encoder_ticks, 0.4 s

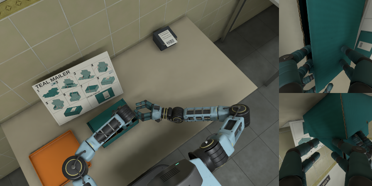R joints 22 73 -60 121 -106 -16 86, 479 -141 100, 71 70 -10, -66 71 24, 26, tips 18 -21 131, 19 22 131, -19 21 131, -19 -21 131. L joints 93 9 -94 90 78 -85 -97, 481 -40 116, 25 1 -97, 97 2 25, 60, tips 18 41 132, 19 -35 131, -19 -36 131, -19 41 131. Torso joints 629. Base. Camera 111 98 1331, 33 -23 -92, -58 -81 -1
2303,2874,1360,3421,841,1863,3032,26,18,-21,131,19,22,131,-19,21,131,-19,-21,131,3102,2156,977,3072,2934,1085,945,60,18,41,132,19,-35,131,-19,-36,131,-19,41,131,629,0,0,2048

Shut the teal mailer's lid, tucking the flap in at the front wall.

2301,2877,1365,3425,850,1870,3021,25,18,-21,131,19,20,131,-19,22,131,-19,-21,131,3070,2132,1004,2969,3065,1042,854,44,18,34,130,19,-26,130,-19,-26,130,-19,29,130,625,0,0,2048
